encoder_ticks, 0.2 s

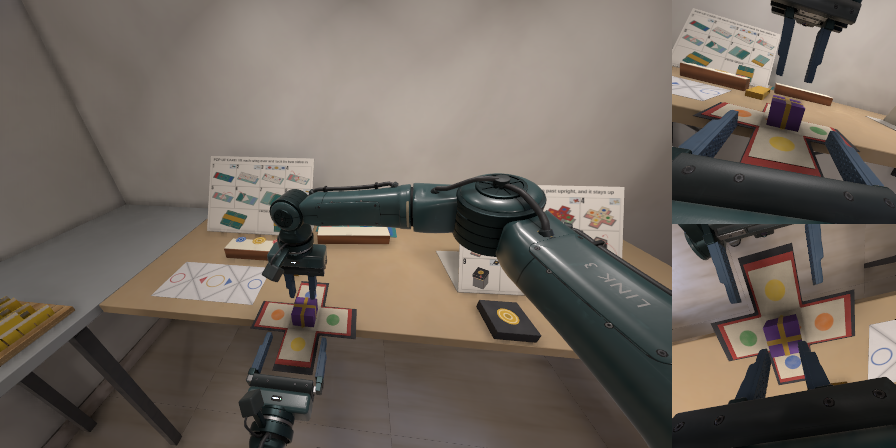R joints 100 2 -104 73 103 -81 -101, 486 46 891, 1 -2 -100, 17 98 -1, 36. L joints 16 34 -77 115 -74 -66 -81, 412 62 821, 98 -18 9, -18 -98 2, 110. Torso joints 325. Base. Camera 120 -6 1278, 86 -6 -50, -6 -100 0
3182,2068,864,2875,3215,1131,894,36,2235,2436,1172,3358,1205,1292,1122,110,325,0,0,2048

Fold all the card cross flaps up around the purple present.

3181,2068,864,2875,3215,1131,894,31,2235,2436,1172,3358,1205,1292,1122,110,325,0,0,2048
